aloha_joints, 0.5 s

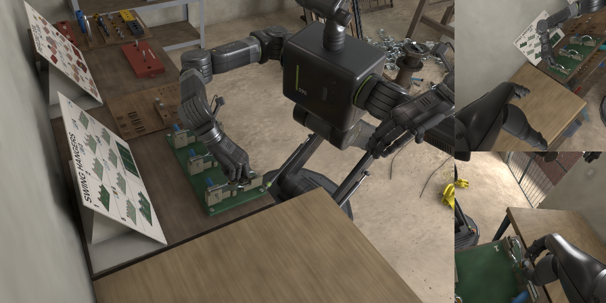R joints 102 10 -78 66 117 -81 -56, 521 61 87, 0 0 -100, -37 93 0, 18, tips 15 31 124, 24 63 125, 6 64 125, -10 40 66, -22 39 59. L joints 127 80 -55 108 114 -109 12, 326 367 311, 0 0 -100, -87 49 0, 96, tips 15 12 123, 21 -106 124, 4 -106 125, -13 -107 122, -28 -104 102. Torso joints 171. Base. Camera 999 546 861, -48 -52 -71, -75 67 2
[2.224, 1.403, -0.954, 1.891, 1.998, -1.897, 0.206, 1.00, 0.015, 0.012, 0.123, 0.021, -0.106, 0.124, 0.004, -0.106, 0.125, -0.013, -0.107, 0.122, -0.028, -0.104, 0.102, 1.773, 0.181, -1.365, 1.147, 2.039, -1.410, -0.982, 0.19, 0.015, 0.031, 0.124, 0.024, 0.063, 0.125, 0.006, 0.064, 0.125, -0.010, 0.040, 0.066, -0.022, 0.039, 0.059, 0.171, 0.000, 0.000, 0.000]

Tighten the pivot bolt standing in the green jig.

[2.227, 1.399, -0.952, 1.892, 1.998, -1.900, 0.212, 1.00, 0.015, 0.012, 0.123, 0.021, -0.106, 0.124, 0.004, -0.106, 0.125, -0.013, -0.107, 0.122, -0.028, -0.104, 0.102, 1.843, -0.158, -1.475, 0.547, 2.175, -1.914, -1.843, 0.10, 0.015, 0.036, 0.124, 0.024, 0.059, 0.125, 0.007, 0.059, 0.125, -0.010, 0.040, 0.065, -0.021, 0.039, 0.060, 0.171, 0.000, 0.000, 0.000]
